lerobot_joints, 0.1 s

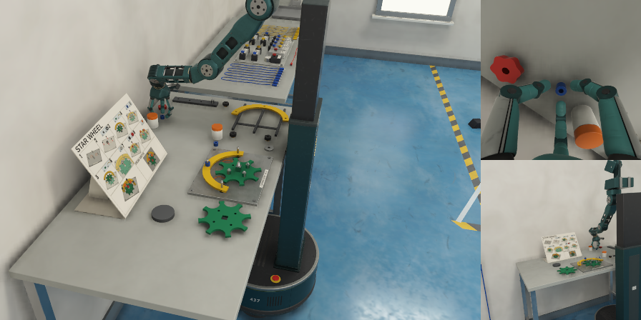R joints 5 31 51 -40 -70 -101, 556 -108 26, -1 0 -100, -28 96 0, 38, tips 0 -28 152, 23 13 153, -24 14 152. Torso joints 820. Base. Camera -228 1664 1053, 18 -81 -56, -97 -23 2
{"j1.pos": 4.9, "j2.pos": 30.9, "j3.pos": 50.7, "j4.pos": -39.8, "j5.pos": -70.2, "j6.pos": -101.3, "grip.pos": 26, "thumb_x.pos": 0.0, "thumb_y.pos": -28.2, "thumb_z.pos": 152.2, "index_x.pos": 23.0, "index_y.pos": 13.3, "index_z.pos": 152.7, "middle_x.pos": -24.1, "middle_y.pos": 13.9, "middle_z.pos": 152.3, "t1.pos": 819.8, "forward.pos": 0.0, "left.pos": 0.0, "turn_left.pos": 0.0}

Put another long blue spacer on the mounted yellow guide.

{"j1.pos": 4.9, "j2.pos": 31.7, "j3.pos": 47.1, "j4.pos": -40.5, "j5.pos": -68.0, "j6.pos": -99.2, "grip.pos": 20, "thumb_x.pos": 0.0, "thumb_y.pos": -24.2, "thumb_z.pos": 152.2, "index_x.pos": 17.9, "index_y.pos": 10.2, "index_z.pos": 152.6, "middle_x.pos": -20.1, "middle_y.pos": 11.9, "middle_z.pos": 152.3, "t1.pos": 819.8, "forward.pos": 0.0, "left.pos": 0.0, "turn_left.pos": 0.0}
